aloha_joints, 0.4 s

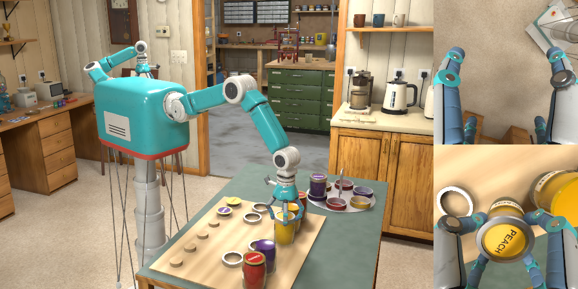R joints 1 117 -94 76 3 40 140, 7 -784 944, -1 -1 -100, 59 -81 0, 64, tips 0 -39 122, 39 0 122, 0 38 123, -39 0 123. L joints 46 92 -16 112 -73 113 -52, 344 440 1202, 0 0 -100, 0 -100 0, 126, tips 0 73 123, 73 0 123, 0 -73 123, -73 0 123. Torso joints 524. Base. Camera -1044 -1506 1645, 67 67 -33, 70 -72 -3
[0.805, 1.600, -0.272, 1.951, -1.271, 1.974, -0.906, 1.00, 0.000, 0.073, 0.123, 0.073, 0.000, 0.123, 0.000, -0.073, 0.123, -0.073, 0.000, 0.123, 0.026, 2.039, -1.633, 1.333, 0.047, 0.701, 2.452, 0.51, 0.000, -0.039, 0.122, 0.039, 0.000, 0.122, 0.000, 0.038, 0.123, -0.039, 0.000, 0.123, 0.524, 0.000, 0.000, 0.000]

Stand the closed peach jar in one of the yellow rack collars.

[0.803, 1.601, -0.271, 1.952, -1.271, 1.973, -0.907, 1.00, 0.000, 0.073, 0.123, 0.073, 0.000, 0.123, 0.000, -0.073, 0.123, -0.073, 0.000, 0.123, 0.396, 2.067, -1.924, 1.338, -0.103, 0.712, 2.537, 0.39, 0.000, -0.010, 0.112, -0.001, 0.000, 0.104, 0.000, -0.002, 0.104, 0.001, 0.000, 0.105, 0.525, 0.000, 0.000, 0.000]
